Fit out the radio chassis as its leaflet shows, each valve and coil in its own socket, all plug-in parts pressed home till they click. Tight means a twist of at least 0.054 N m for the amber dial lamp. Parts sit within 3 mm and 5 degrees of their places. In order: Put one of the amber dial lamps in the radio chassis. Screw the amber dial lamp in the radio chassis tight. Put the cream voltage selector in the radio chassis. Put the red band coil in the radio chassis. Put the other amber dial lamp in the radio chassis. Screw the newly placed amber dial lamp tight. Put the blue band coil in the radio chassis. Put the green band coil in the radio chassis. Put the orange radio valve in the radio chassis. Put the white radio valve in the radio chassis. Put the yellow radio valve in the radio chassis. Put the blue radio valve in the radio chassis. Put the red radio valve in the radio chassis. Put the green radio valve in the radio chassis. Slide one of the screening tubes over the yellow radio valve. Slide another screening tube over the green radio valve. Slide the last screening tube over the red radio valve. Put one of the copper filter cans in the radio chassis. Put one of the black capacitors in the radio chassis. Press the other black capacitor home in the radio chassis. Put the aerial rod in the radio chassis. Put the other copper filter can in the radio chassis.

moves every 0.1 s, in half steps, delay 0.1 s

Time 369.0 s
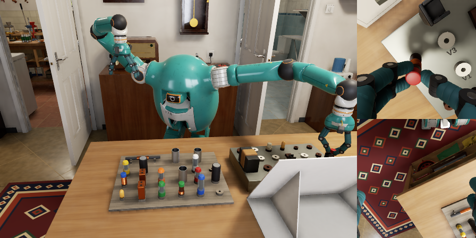C525 R434573549499600500594501467126t500425646i512574647m488574647e391530609 L650622450503600499414503551008t500512645i512488646m488486646e626563521

L500512500
L500512500
L500508500
L500504500
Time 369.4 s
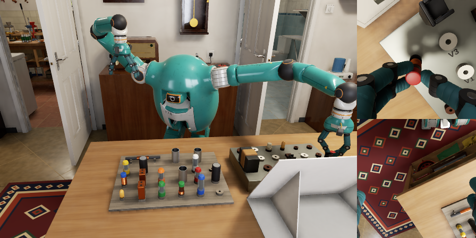C525 R434573549499600500594501467126t500425646i512574647m488574647e391530609 L650625450503600499414503551008t500512645i512488646m488486646e626564521

Lt500482491i500514494m500518492
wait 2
L500506500
L500514500
L500520502
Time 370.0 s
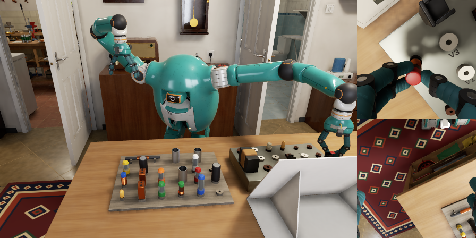C525 R434573549499600500594501467126t500425646i512574647m488574647e391530609 L650625450503600499414503551008t500512645i512488646m488486646e626564521

L502524501
L502524501
L502522500t500481490i500515494m500515494
L502514500
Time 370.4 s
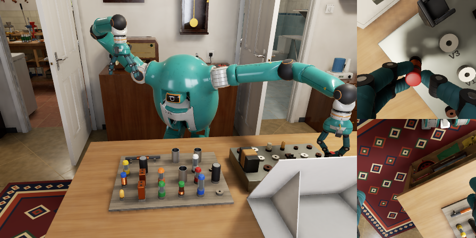C525 R434573549499600499594500467126t500425646i512574647m488574647e391530609 L649626450503600498414504551008t500512644i512488645m488486645e626564522

L502506501
L502500501502500500500
L502496500
L502496500
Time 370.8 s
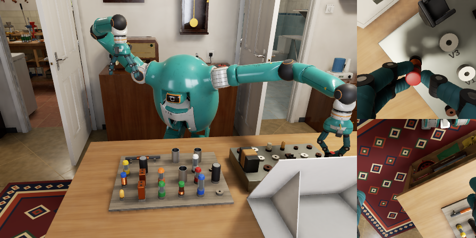C525 R434573549499600500594501467126t500425646i512574647m488574647e391530609 L650626450503600499414503551008t500512644i512488646m488486646e626564522

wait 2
L502496500t500490496i500508497m500508497
L502494500t500499500i500501500m500501500
Lt500501500i500498500m500498500
L500492502t500502500i500497500m500497500
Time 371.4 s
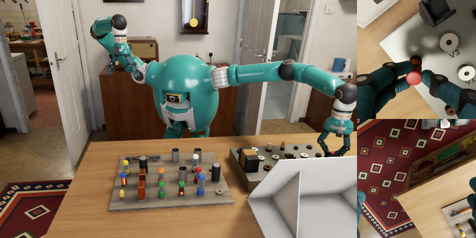C525 R434573549499600500594501467126t500425646i512574647m488574647e391530609 L650625450503600500414503551010t500514645i512488646m488485646e626564521

L500486502t500501499
L500478500500498500500t500501499m500498500
L496470499500490500500i500499499m500501500
L489464496500482500500t500502500i500498500m500501500
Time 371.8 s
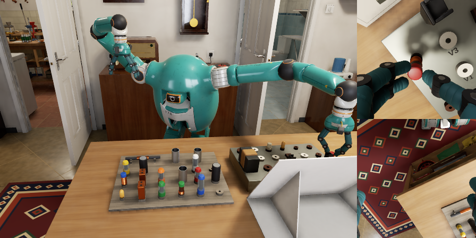C525 R434573549499600500594501467126t500425646i512574647m488574647e391530609 L650622450503600499414503550015t500516645i512485646m488483646e626563522

L478458495500472500500t500502500i500497500m500500501
L465456490498466500500t500503501
L452466487498464500500i500498501
L445476484500464500500m500499500
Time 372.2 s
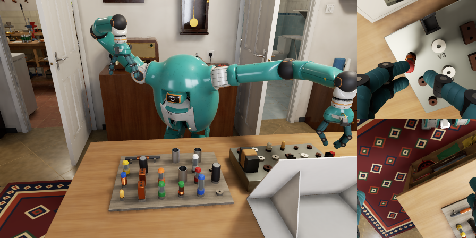C525 R434573549499600500594501467126t500425646i512574647m488574647e391530609 L645613449503600499405503532018t500518645i512483646m488483647e625562521

L441484483500464502500
L439492484500464502500
L436496482498464500500
L436500482498464500500
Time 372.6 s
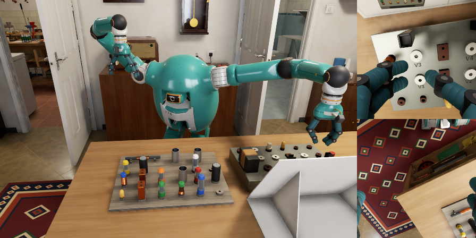C525 R434573549499600500594501467126t500425646i512574647m488574647e391530609 L632609445503600500400503505020t500519645i512482647m488482647e623561519

L439502484500464500500
L439504484500464502500
L436504482499464502500
L438504482498464500500e481488482
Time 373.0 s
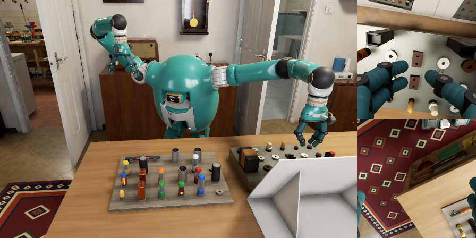C525 R434573549499600500594501467126t500425646i512574647m488574647e391530609 L618610441503600500403503477020t500519645i512482647m488482647e621560515

L439504484500464500500
L439502484499464502500
L439506484498462500500
L439504484500464500500
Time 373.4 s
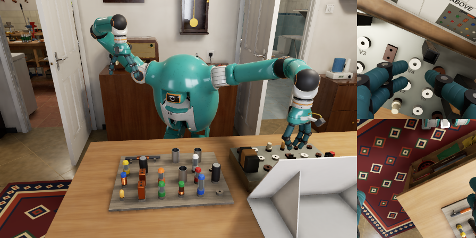C525 R434573549499600500594501467126t500425646i512574647m488574647e391530609 L605610438502600500412502452020t500519645i512482647m488482647e616558510

L438504482500464502500
L438504482499464502500
L439504484498464500500
L437502484500464500500
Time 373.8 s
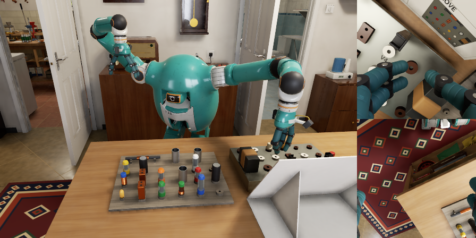C525 R434573549499600500594501467126t500425646i512574647m488574647e391530609 L591611433501600500429501429020t500519645i512482647m488482647e610557505

L436504482500464500500
L438504482498464500500e461488476
L439504484498464500500
L439502484498464500500
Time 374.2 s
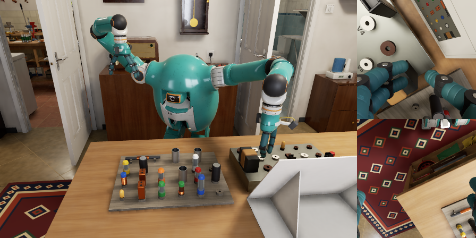C525 R434573549499600500594501467126t500425646i512574647m488574647e391530609 L579612430502600500448501414020t500519645i512482647m488482647e602556499

L439504484500464502500
L438504482500464502500
L438504482500464500500
L439504484498464500500
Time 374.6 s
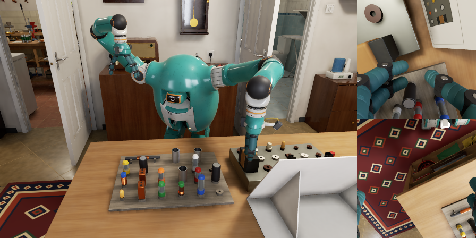C525 R434573549499600500594501467126t500425646i512574647m488574647e391530609 L563613426501600500477500403020t500519645i512482647m488482647e593555493

L437504484498464500500
L439504484500464500500
L438506482500464500500
L438510482498464500500
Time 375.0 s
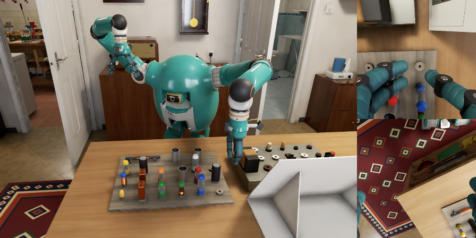C525 R434573549499600500594501467126t500425646i512574647m488574647e391530609 L549614422501600500505500400020t500519645i512482647m488482647e581556489

L439512484498464500500
L441514485500466502500
L452518487500470502500
L463522490498474500500
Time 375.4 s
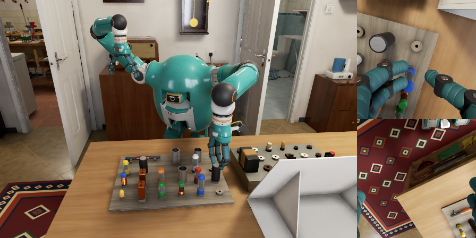C525 R434573549499600500594501467126t500425646i512574647m488574647e391530609 L536616418500600500532500405020t500519645i512482647m488482647e568558485

L478522493498482500500
L489516496500488500500
L496510499
hold
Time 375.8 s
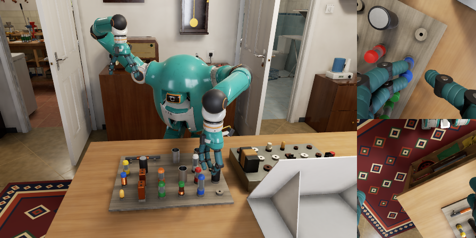C525 R434573549499600500594501467126t500425646i512574647m488574647e391530609 L530621417500600500546500411020t500519645i512482647m488482647e563561483

L502500500
hold
hold
hold
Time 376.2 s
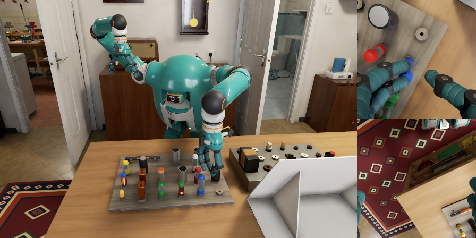C525 R434573549499600500594501467126t500425646i512574647m488574647e391530609 L530621417500600500546500411020t500519645i512482647m488482647e563562483

B501498499
B504492497
B508484494
B511477491
B514472489
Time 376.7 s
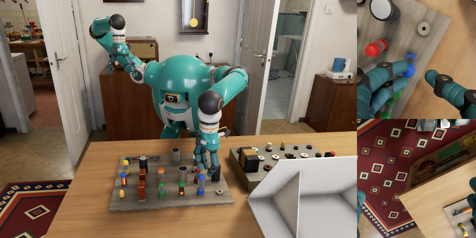C525 R431573549499600500594501466126t500425646i512574647m488574647e388530609 L525621416500600500546500411020t500519645i512482647m488482647e558562482

B516470488
B515470489
B513473490
B511479491
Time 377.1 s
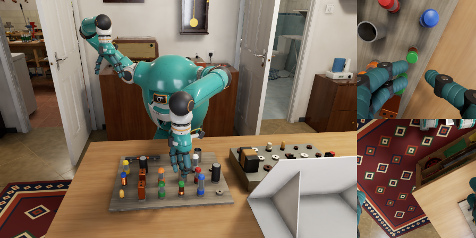C525 R414573550499600500593501463126t500425646i512574647m488574647e374530612 L504621414500600500542500409020t500519645i512482647m488482647e539562479

B507486494
B503494497
B503496498
B506490496
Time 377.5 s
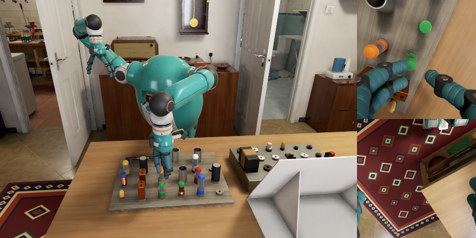C525 R405573551500600500592500461126t500425646i512574647m488574647e366530614 L492621413500600500541500409020t500519645i512482647m488482647e529562478

B511481493
B515474490
B517470488
B517470487
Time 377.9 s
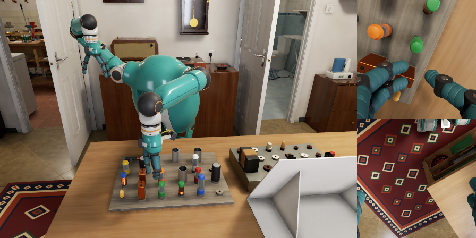C525 R396573552499600500591501459126t500425646i512574647m488574647e358530615 L481621412500600500539500408020t500519645i512482647m488482647e519562476

B516472488
B514476490
B511482493
B506491496
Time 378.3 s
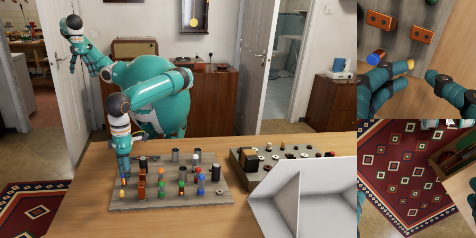C525 R380573553499600500590500456126t500425646i512574647m488574647e345530618 L460621411500600500535500406020t500519645i512482647m488482647e500562473

hold
hold
hold
hold
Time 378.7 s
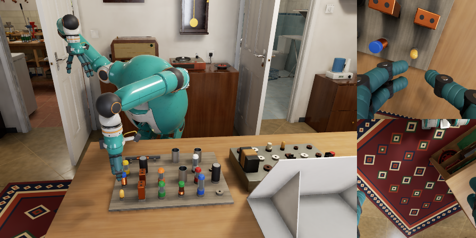C525 R378573554499600500589501455126t500425646i512574647m488574647e342530618 L456621410500600500535500406020t500519645i512482647m488482647e496562472

hold
hold
hold
L502518501i500501500
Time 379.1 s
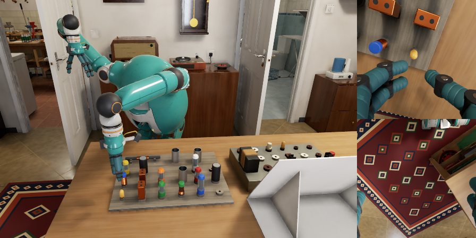C525 R377573554499600500589501455126t500425646i512574647m488574647e342530618 L456621410500600500535500406020t500519645i512482647m488482647e497562472

L505538503t500496499i500504499m500503499
L505546503t500498500i500502500m500502500
L500546502t500495499i500504499m500504499
L500552500t500501500i500499500m500500501
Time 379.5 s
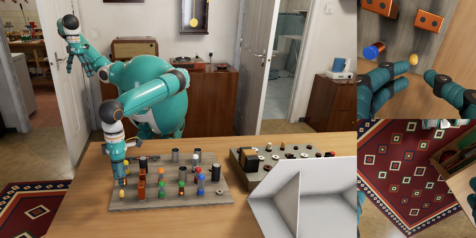C525 R377573554499600500589501455126t500425646i512574647m488574647e342530618 L457628411500600500535500406017t500517645i512484646m488483646e499564472

L500554500i500499500
L500546500t500502501
L498532500
L498516500m500500499
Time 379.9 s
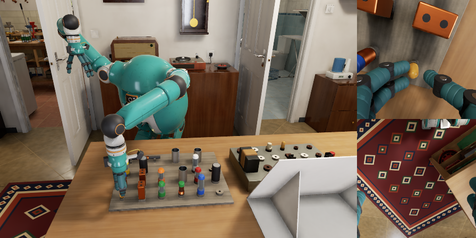C525 R377573554499600500589501455126t500425646i512574647m488574647e342530618 L457639411500600500535500406017t500518645i512484646m488483647e499569471

hold
L500500500
hold
Lt500495500i500504500m500503500
Lm500504500
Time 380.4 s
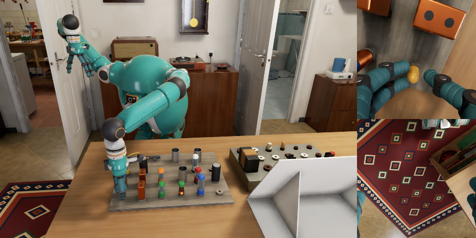C525 R377573554499600500589501455126t500425646i512574647m488574647e342530618 L456641411500600500535500406017t500518646i512483646m488483646e499570470

Lt500495500i500505500
Lt500495500i500505500m500504500
L498502500t500495500i500505500m500504500
Lt500499500i500502500m500504500
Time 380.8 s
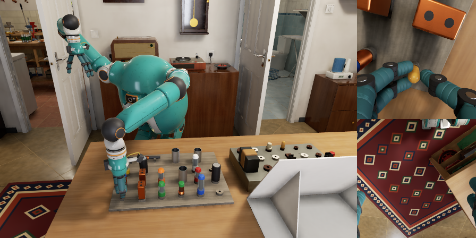C525 R377573554499600500589501455126t500425646i512574647m488574647e342530618 L456641411500600500535500406007t500512646i512488647m488487646e499570470

L500500500t500495498i500503499m500503499
Lt500491495i500506497m500506497
Lt500486493i500509496m500509496
Li500509496
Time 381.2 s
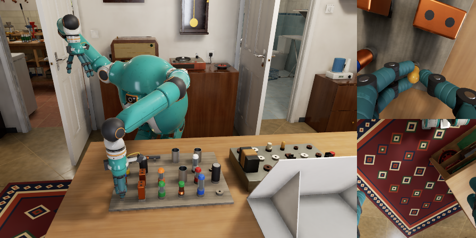C525 R377573554499600500589501455126t500425646i512574647m488574647e342530618 L456641411500600500535500406004t500510645i512490646m488488646e499570470

Li500510496m500510496
hold
Lt500489495
hold
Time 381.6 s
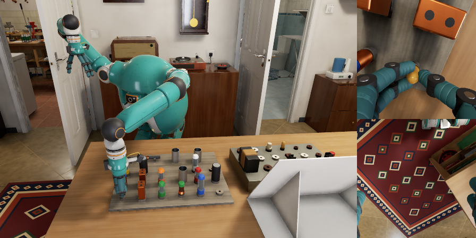C525 R377573554499600500589501455126t500425646i512574647m488574647e342530618 L456641411500600500535500406003t500509645i512490646m488488646e499570470

hold
L500490500
L500476500500498500500
L502458501500490500500
L511440504500482500500
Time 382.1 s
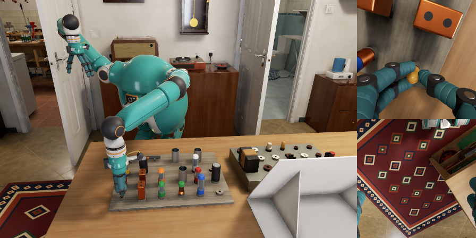C525 R377573554499600500589501455126t500425646i512574647m488574647e342530618 L456638411500600500535500406003t500510645i512491646m488488646e499569471

L534428513500474500500
L556426522500466500500
L577440529500462500500
L591460536502462500500
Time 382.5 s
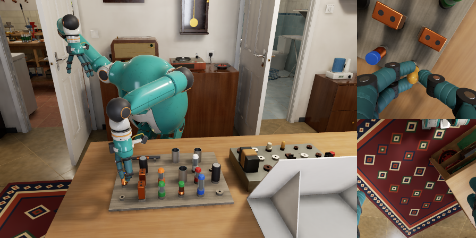C525 R377573554499600500589501455126t500425646i512574647m488574647e342530618 L463624413500600500553500415003t500510645i512491646m488488646e508560473

L598476539502464500500e597468535
L599486538500464500500e598480539
L600492540500462500500e596494541
L602494540502462500500
